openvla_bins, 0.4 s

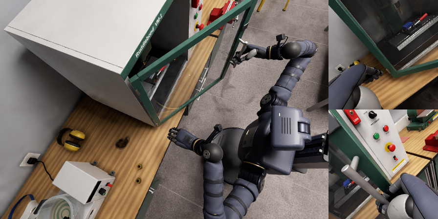R 358 -247 815, -77 49 40, -25 -82 52, 0, tips 15 43 123, 22 49 125, 5 52 123, -12 62 121, -27 50 109. L 92 132 802, -4 19 98, 85 52 -7, 96, tips 15 12 123, 21 -106 124, 4 -106 125, -13 -107 122, -28 -104 102. Camera 1872, -11 -34 -93

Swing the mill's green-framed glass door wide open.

137 141 122 126 125 126 0 128 128 128 128 127 128 128 128 128 128 128 128 128 128 128 128 128 128 128 128 128 255 128 128 128 128 128 128 128 128 128 128 128 128 128 128 128
